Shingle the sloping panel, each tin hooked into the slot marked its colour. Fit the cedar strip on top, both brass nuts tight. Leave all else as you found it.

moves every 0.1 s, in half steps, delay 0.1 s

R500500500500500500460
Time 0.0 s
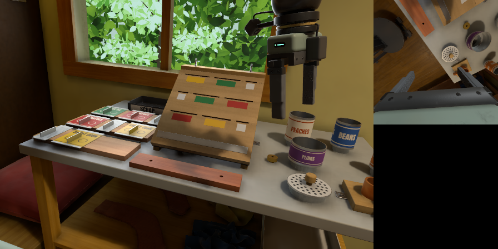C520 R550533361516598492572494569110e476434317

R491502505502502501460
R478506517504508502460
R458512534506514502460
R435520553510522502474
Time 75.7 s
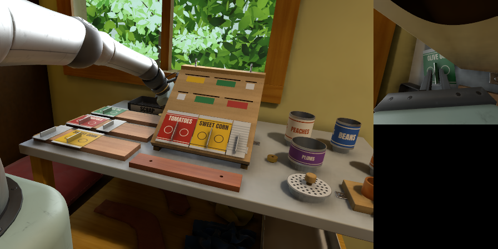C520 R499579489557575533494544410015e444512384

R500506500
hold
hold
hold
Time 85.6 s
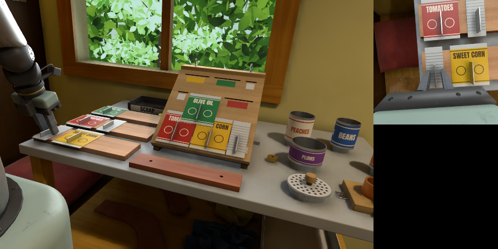C520 R403578422509595530595500470026e399448354

hold
hold
hold
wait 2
R500484500
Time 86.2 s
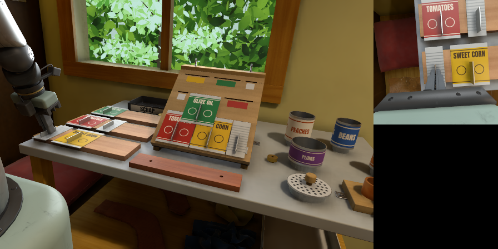C520 R403578422509595530595500470002e399448354

R504468500
R518454499503500499500
R534448501508502497500
R562452502512500496500
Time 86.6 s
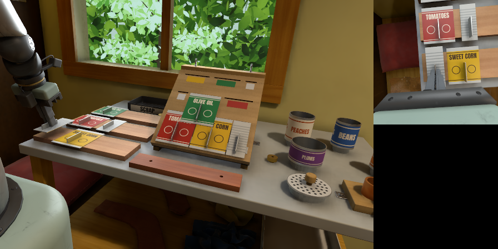C520 R407569422510594532595500470002e401441349

R587462499516500494500
R601470501518500494500
R600474500520500493500
R602476499520500493500
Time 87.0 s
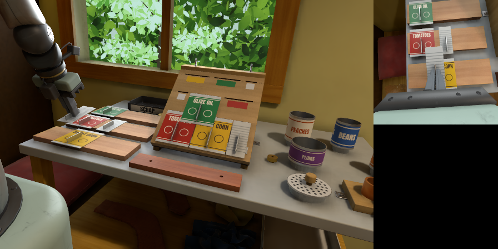C520 R427562423514588545595500470002e410434347

R602476499518500492500
R603476502518500492500
R601476501520502493500
R600476499520502493500e546490508
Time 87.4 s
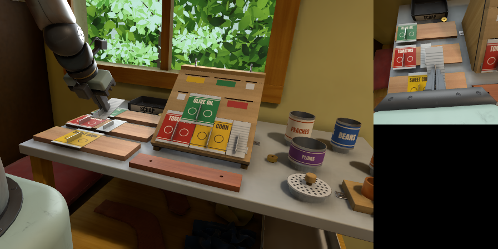C520 R450556423518580557595500470002e421431348

R600476499518500494500e550494510
R602476499518500494500
R602476499520500493500
R601476501520500493500
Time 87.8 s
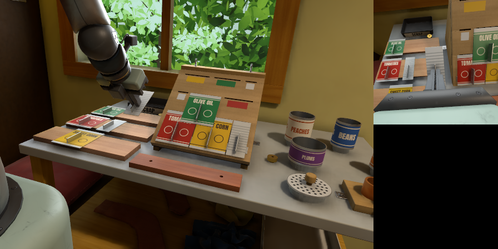C520 R472551423522570568595500470002e432429351

R597480501518500494500
R585492509516500494500
R567504515513500495500
R540512514
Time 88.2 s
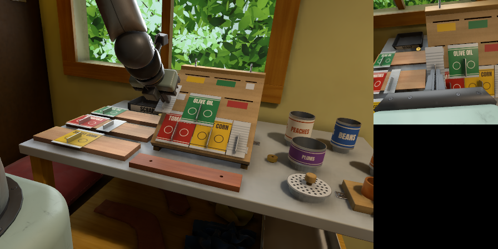C520 R490549425524561576595500470002e443433356

R516514513
R503510508
hold
hold
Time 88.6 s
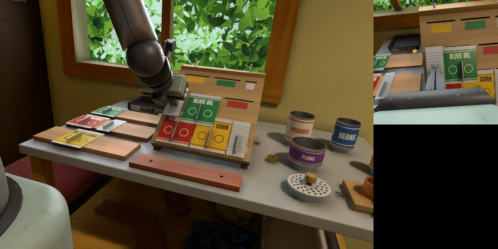C520 R493551426524560576595500470002e445435358

hold
R500506504
R501510507502500501500
R501510507
R502508505
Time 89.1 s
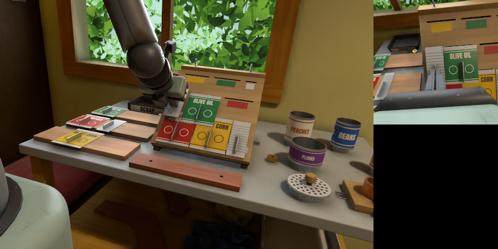C520 R493552428524560576595500470002e445437360

R503512508503500499500
R502516510
R502510505
hold
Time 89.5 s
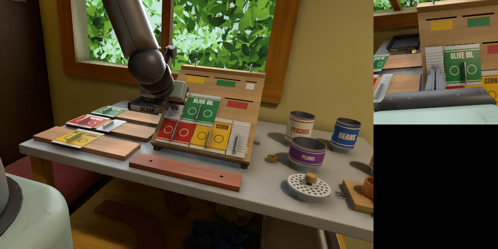C520 R493555429525558577595500470002e445440362

R500502500500500500500
hold
hold
R501500498498500499518
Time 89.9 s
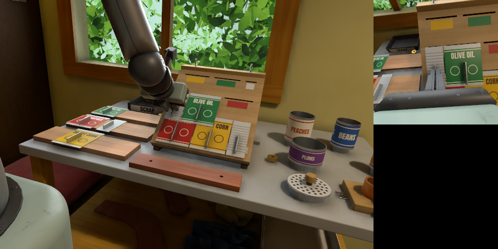C520 R493555429525558578595500470002e445440362

hold
hold
hold
R498498499
R497488492e493490491
